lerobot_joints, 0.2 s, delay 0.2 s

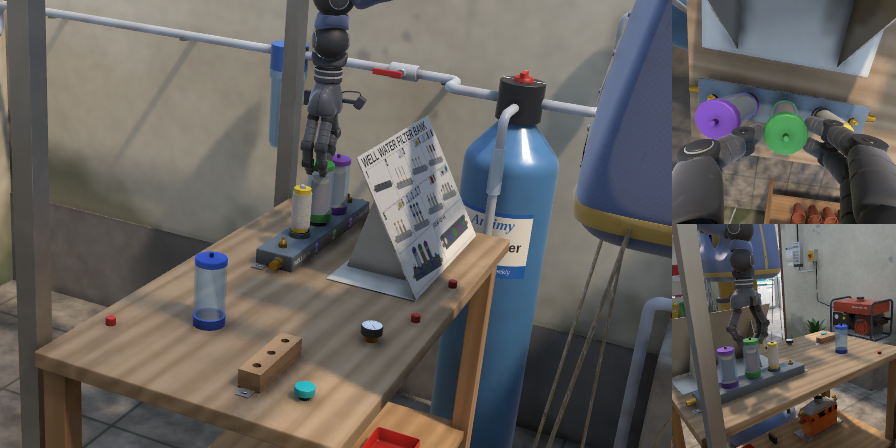R joints 94 50 -115 88 -69 3 32, 800 -449 177, -1 0 -100, -11 99 0, 49, tips 0 -35 176, 15 36 178, -15 36 177. Torso joints 879. Base. Camera -21 1427 798, 36 -87 -35, -91 -41 8
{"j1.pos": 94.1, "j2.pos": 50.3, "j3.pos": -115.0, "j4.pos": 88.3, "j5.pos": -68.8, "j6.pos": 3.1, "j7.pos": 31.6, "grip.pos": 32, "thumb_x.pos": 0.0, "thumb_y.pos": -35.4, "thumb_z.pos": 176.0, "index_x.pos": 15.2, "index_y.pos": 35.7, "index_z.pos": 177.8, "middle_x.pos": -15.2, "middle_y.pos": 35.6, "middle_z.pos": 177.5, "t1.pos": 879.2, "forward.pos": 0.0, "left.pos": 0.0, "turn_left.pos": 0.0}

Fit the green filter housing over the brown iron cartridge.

{"j1.pos": 90.4, "j2.pos": 51.4, "j3.pos": -108.8, "j4.pos": 88.2, "j5.pos": -71.8, "j6.pos": 0.7, "j7.pos": 76.2, "grip.pos": 22, "thumb_x.pos": 0.0, "thumb_y.pos": -17.8, "thumb_z.pos": 171.1, "index_x.pos": 15.2, "index_y.pos": 21.9, "index_z.pos": 174.8, "middle_x.pos": -15.2, "middle_y.pos": 21.8, "middle_z.pos": 174.5, "t1.pos": 879.7, "forward.pos": 0.0, "left.pos": 0.0, "turn_left.pos": 0.0}
